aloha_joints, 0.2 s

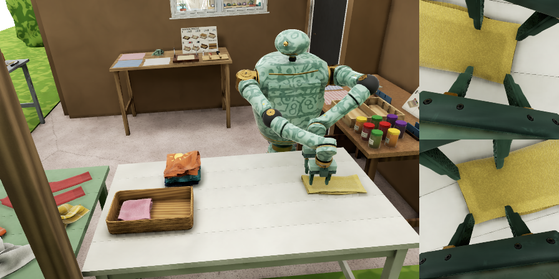R joints 80 -9 -72 33 109 -114 -95, 560 7 854, -19 3 -98, 13 99 1, 58. L joints 111 6 -128 98 101 -60 103, 476 16 856, 20 -2 -98, -11 -99 0, 58. Torso joints 301. Base. Camera 1695 -518 1736, -88 4 -48, 7 100 -5
[1.937, 0.101, -2.226, 1.707, 1.761, -1.050, 1.805, 0.53, 1.400, -0.156, -1.252, 0.583, 1.900, -1.991, -1.654, 0.53, 0.301, 0.000, 0.000, 0.000]

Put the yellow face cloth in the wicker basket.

[1.937, 0.102, -2.224, 1.703, 1.768, -1.051, 1.802, 0.54, 1.401, -0.160, -1.252, 0.577, 1.897, -1.989, -1.660, 0.53, 0.301, 0.000, 0.000, 0.000]
